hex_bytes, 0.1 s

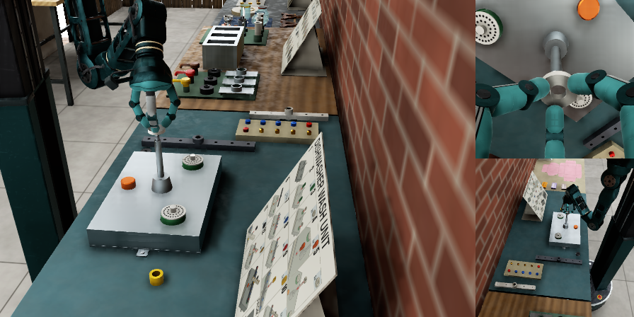R -191 479 1018, 0 100 0, -7 0 100, 24, tips 0 -15 151, 20 11 151, -20 12 151. Base. Camera 1504, 0 49 87, 100 0 0

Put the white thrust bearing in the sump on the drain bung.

7FE7FD843800800800F0D800800800800800800800800800800800800
